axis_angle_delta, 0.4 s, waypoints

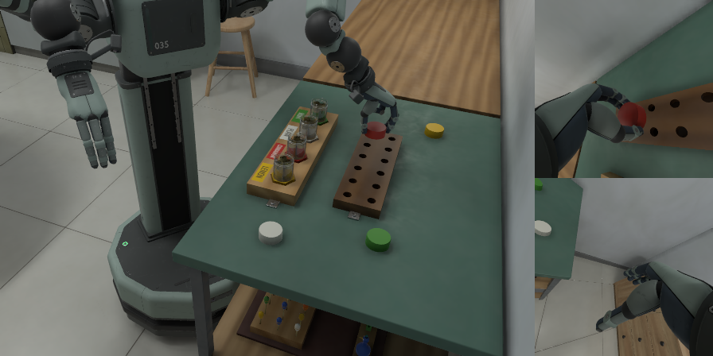R 493 -264 231, 0 0 -100, 100 0 0, 81, tips 13 -10 103, 18 89 104, 3 90 105, -11 90 102. L 507 324 106, 1 0 -100, -28 -96 0, 39, tips 13 -11 105, 20 -63 105, 5 -63 105, -9 -35 49. Base. Camera 1186 -352 667, -68 40 -61, 48 87 3

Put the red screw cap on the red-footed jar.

right position: -0.1 -0.2 0.0; rotation: 0.39 -0.91 0.10 0.1
left position: -4.9 -11.0 0.0; rotation: 0.00 0.01 1.00 22.2; gripper: 2.5; thumb: 0.3 -3.4 -1.0; index: -0.2 1.8 -0.5; middle: 0.0 1.7 -0.6; ring: 0.0 0.0 -0.1
base: 0.0 0.0 0.0
